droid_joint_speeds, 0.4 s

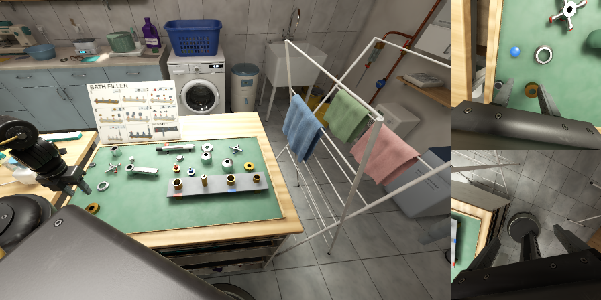R joints 159 37 -145 143 -49 28 -155, 340 -300 326, -1 0 -100, -42 -91 0, 110. L joints 82 107 -102 106 -71 -3 -61, 204 662 84, 0 0 -100, 52 -85 0, 48. Torso joints 817. Base. Camera 124 34 654, 63 29 -72, 42 -91 0

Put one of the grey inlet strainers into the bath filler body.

[0.02, 0.00, 0.00, -0.02, -0.01, 0.04, -0.02, 0.00, -0.08, 0.23, -0.24, -0.23, 0.32, 0.09, -0.46, 0.56, -0.010, 0.000, 0.000, 0.000]
